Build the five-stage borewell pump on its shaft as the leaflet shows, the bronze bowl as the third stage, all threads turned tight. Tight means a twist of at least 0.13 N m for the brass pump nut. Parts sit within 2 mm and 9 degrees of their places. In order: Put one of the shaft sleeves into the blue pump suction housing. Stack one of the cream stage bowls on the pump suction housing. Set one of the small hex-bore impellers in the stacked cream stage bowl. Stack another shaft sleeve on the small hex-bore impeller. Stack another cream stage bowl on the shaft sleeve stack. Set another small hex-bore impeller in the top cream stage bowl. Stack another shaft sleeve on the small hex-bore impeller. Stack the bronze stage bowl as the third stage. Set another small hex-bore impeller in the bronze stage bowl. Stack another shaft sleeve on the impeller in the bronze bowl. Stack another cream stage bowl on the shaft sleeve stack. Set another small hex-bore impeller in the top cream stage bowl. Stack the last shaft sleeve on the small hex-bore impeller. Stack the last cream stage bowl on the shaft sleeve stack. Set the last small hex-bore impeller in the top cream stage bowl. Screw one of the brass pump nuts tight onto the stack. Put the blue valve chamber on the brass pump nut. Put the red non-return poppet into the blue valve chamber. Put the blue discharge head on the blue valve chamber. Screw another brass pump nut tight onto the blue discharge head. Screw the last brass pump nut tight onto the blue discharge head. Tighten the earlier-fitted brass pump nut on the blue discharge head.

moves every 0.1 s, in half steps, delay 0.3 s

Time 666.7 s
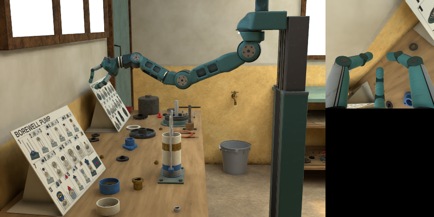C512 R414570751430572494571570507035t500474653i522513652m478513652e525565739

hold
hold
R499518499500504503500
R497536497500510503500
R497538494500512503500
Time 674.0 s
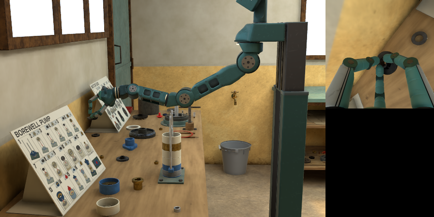C512 R409606742428570498570572501013t500491648i515509651m485509651e528585731

hold
hold
R528504491501498501500
R558514481500496500500
R580522475500492500500
R589522473500490500500
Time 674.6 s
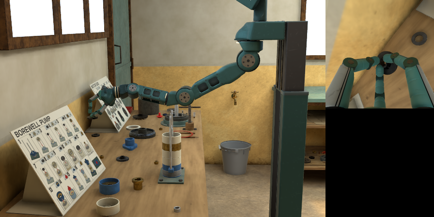C512 R409606742428570499570572501013t500491648i515509651m485509651e528584731

R593524471500492500500
R593524471500492500500
R593526471499490499500
R595526473500488497500
R595524473501490499500
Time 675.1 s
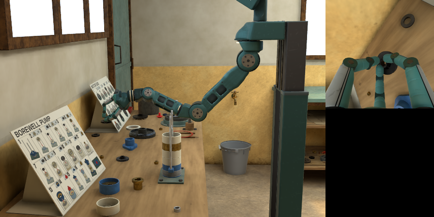C512 R430611735428569495569572506013t500491648i515509651m485509651e545605728

R593524474500490500500
R593526474499488499500
R592526475499488499500
R588536477499490499500
R579546480500490500500
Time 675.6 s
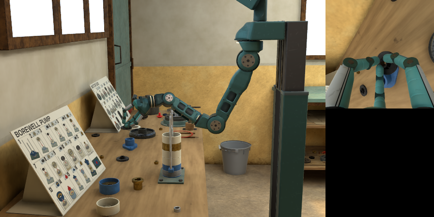C512 R456617727429569488568572512013t500491648i515509651m485509651e567619725

R554554486500492500500
R525558494499494499500
R508548497
R503532500
R500516500
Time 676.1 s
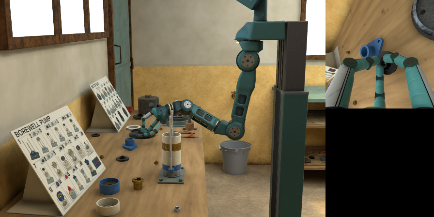C512 R477628722430569482567572518013t500491648i515509651m485509651e589625721

R500506500
hold
hold
hold
hold
